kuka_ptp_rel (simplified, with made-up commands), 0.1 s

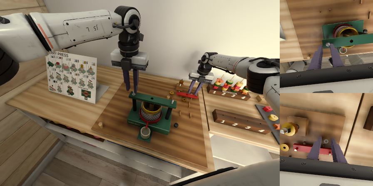R joints 86 42 -118 32 -65 72 18, 568 -515 33, 0 0 -100, -52 -85 0, 32. L joints 106 -5 -98 59 -71 90 33, 496 -68 232, 0 0 -100, -50 -86 0, 25. Torso joints 377. Base. Head -14 45. Camera 149 -20 549, 69 -17 -71, -24 -97 0

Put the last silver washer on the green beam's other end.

R: PTP_REL {A1 -0.34, A2 -0.10, A3 0.05, A4 -0.09, A5 0.04, A6 -0.27, A7 0.01}
L: PTP_REL {A1 1.71, A2 1.67, A3 0.19, A4 1.22, A5 1.18, A6 0.95, A7 6.94}
